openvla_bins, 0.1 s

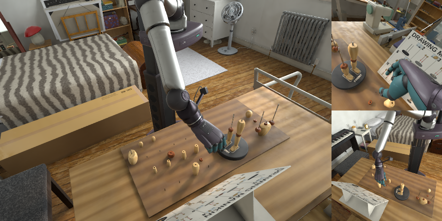R 179 129 710, 23 63 74, 73 39 -56, 26, tips 15 18 124, 15 75 126, 6 44 74, -10 40 65, -22 39 59. Base. Camera 721, -8 -76 -64

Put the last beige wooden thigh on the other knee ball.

114 138 128 129 138 136 68 128 128 128 128 128 128 128 128 128 128 128 128 128 128 128 128 128 128
